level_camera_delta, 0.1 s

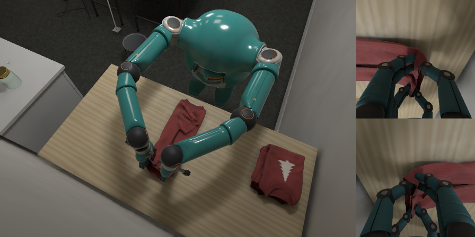R -119 882 235, 5 100 -6, 43 4 90, 0, tips 0 -8 144, 12 7 145, -12 7 146. L -35 879 185, -9 100 0, -44 -4 -90, 0, tips 0 8 143, 12 -8 145, -12 -8 145. Base. Camera 950, 1 90 44, 100 -1 0

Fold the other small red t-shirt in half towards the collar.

R500496501499500499500t500507497i500496498m500494498 L501497500499500500500t500493497i500505498m500505498 B500500500
